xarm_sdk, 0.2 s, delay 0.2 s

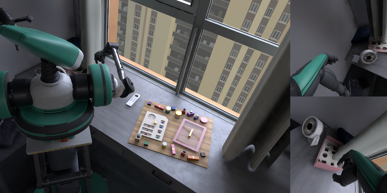R 588 -301 1001, 0 -1 -100, 85 52 -1, 17, tips 15 24 124, 15 69 125, 6 43 74, -10 40 66, -21 39 59. L 443 164 1292, 1 -1 -100, -99 -12 0, 96, tips 15 12 123, 21 -106 124, 4 -106 125, -13 -107 122, -28 -104 102. Base. Camera -843 -53 2046, 68 -30 -67, -30 -95 13
right.set_servo_cartesian([588.0, -300.8, 1000.6, -179.6, 0.2, 121.4])
right.set_gripper_position(150)
right.move_thumb(15.2, 24.4, 124.1)
right.move_index(15.4, 69.2, 125.0)
right.move_middle(6.0, 43.4, 73.9)
right.move_ring(-10.1, 40.4, 65.7)
right.move_little(-21.4, 38.8, 59.2)
left.set_servo_cartesian([443.4, 164.3, 1292.2, -179.8, -0.5, -83.4])
left.set_gripper_position(850)
left.move_thumb(15.1, 12.0, 123.1)
left.move_index(21.1, -105.7, 124.2)
left.move_middle(4.0, -106.3, 125.3)
left.move_ring(-12.5, -106.8, 121.6)
left.move_little(-28.1, -104.4, 102.2)
base.move(0.0, 0.0, 0.0)

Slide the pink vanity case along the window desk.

right.set_servo_cartesian([621.9, -280.2, 950.5, -179.9, 0.3, 135.6])
right.set_gripper_position(160)
right.move_thumb(15.2, 23.5, 124.0)
right.move_index(15.6, 70.6, 124.8)
right.move_middle(5.9, 43.6, 74.1)
right.move_ring(-10.2, 40.7, 65.6)
right.move_little(-21.1, 38.8, 59.0)
left.set_servo_cartesian([427.8, 259.9, 1286.6, -180.1, 0.0, -81.3])
base.move(-0.1, -0.1, 0.0)
